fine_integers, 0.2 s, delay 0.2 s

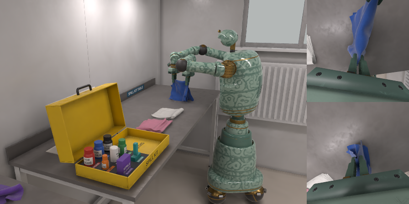R 559 12 154, 0 0 -100, -35 -93 0, 10. L 422 64 155, 11 -4 -99, -34 -94 0, 7. Base. Camera -260 2138 667, 41 -86 -30, -90 -43 -1
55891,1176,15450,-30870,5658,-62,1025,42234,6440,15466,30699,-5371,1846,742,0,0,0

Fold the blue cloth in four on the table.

55960,462,17975,-29874,8839,-462,518,43989,8391,17953,30020,-8665,2195,690,0,-20,0
